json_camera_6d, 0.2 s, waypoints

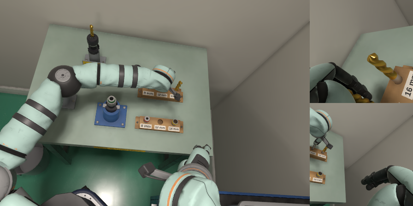R 72 145 528, -18 40 90, 65 -63 41, 81, tips 13 -10 103, 18 89 104, 3 90 105. L 42 -78 922, -18 39 90, -44 78 -43, 4, tips 12 -30 105, 18 -47 106, 3 -45 105. Base. Camera 875, 18 -40 -90
{"right": {"position": [0.072, 0.145, 0.528], "rotation": [-0.733, -0.665, 0.144, 0.655, -0.632, 0.414], "gripper": 0.081, "thumb": [0.013, -0.010, 0.103], "index": [0.018, 0.089, 0.104], "middle": [0.003, 0.090, 0.105]}, "left": {"position": [0.042, -0.078, 0.922], "rotation": [0.877, 0.480, -0.030, -0.445, 0.784, -0.432], "gripper": 0.004, "thumb": [0.012, -0.030, 0.105], "index": [0.018, -0.047, 0.106], "middle": [0.003, -0.045, 0.105]}, "base": [0.000, 0.000, 0.000]}

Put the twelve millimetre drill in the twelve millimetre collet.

{"right": {"position": [0.073, 0.145, 0.528], "rotation": [-0.733, -0.665, 0.144, 0.655, -0.633, 0.413], "gripper": 0.081, "thumb": [0.013, -0.010, 0.103], "index": [0.018, 0.089, 0.104], "middle": [0.003, 0.090, 0.105]}, "left": {"position": [0.047, -0.098, 0.871], "rotation": [0.877, 0.479, -0.035, -0.445, 0.782, -0.436], "gripper": 0.000, "thumb": [0.015, -0.042, 0.100], "index": [0.017, -0.037, 0.102], "middle": [0.003, -0.043, 0.105]}, "base": [0.001, 0.000, -0.001]}
